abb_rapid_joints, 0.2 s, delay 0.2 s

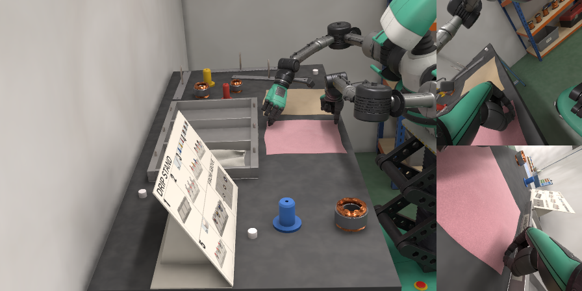R joints 105 75 -96 116 92 -41 -45, 550 -212 14, 43 -9 -90, 24 97 1, 0, tips 16 41 122, 17 53 124, 6 44 65, -10 41 58, -21 40 52. L joints 114 14 -100 113 101 -43 -10, 318 -157 15, 0 -1 -100, 24 97 -1, 0, tips 15 -41 122, 17 -54 123, 7 -43 68, -10 -40 60, -21 -39 55. Torso joints 141. Base. Camera 924 1500 845, -9 -88 -46, -99 14 -7
T_ROB_R: MoveAbsJ [105.5,74.5,-95.6,116.4,92.2,-40.5,-45.1], vmax, fine, tool0;
T_ROB_R: g_MoveTo 0.0;
T_ROB_R: Set_thumb [15.7,41.0,122.1];
T_ROB_R: Set_index [16.7,52.9,123.6];
T_ROB_R: Set_middle [6.4,43.9,64.7];
T_ROB_R: Set_ring [-10.0,40.6,57.9];
T_ROB_R: Set_little [-21.3,40.3,52.4];
T_ROB_L: MoveAbsJ [114.2,14.5,-99.9,113.3,100.9,-42.6,-9.5], vmax, fine, tool0;
T_ROB_L: g_MoveTo 0.0;
T_ROB_L: Set_thumb [15.5,-41.0,122.1];
T_ROB_L: Set_index [16.6,-53.7,123.5];
T_ROB_L: Set_middle [6.5,-43.4,68.2];
T_ROB_L: Set_ring [-9.8,-40.0,60.2];
T_ROB_L: Set_little [-21.2,-39.3,54.6];
Set_torso [141.2];
Set_base [0.0,0.0,0.0];

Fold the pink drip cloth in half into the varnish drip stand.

T_ROB_R: MoveAbsJ [105.8,74.7,-95.3,117.0,92.1,-41.1,-44.5], vmax, fine, tool0;
T_ROB_R: g_MoveTo 8.8;
T_ROB_R: Set_thumb [15.1,31.2,124.3];
T_ROB_R: Set_index [15.2,66.3,126.2];
T_ROB_R: Set_middle [6.6,43.9,70.9];
T_ROB_R: Set_ring [-10.1,40.5,63.9];
T_ROB_R: Set_little [-21.6,39.3,58.6];
T_ROB_L: MoveAbsJ [114.4,14.5,-99.4,113.3,101.2,-43.0,-9.4], vmax, fine, tool0;
T_ROB_L: g_MoveTo 4.3;
T_ROB_L: Set_thumb [14.7,-33.8,124.2];
T_ROB_L: Set_index [14.8,-61.2,125.3];
T_ROB_L: Set_middle [5.9,-43.2,74.2];
T_ROB_L: Set_ring [-9.8,-40.1,65.6];
T_ROB_L: Set_little [-21.1,-39.2,60.0];
Set_base [0.1,0.0,0.0];
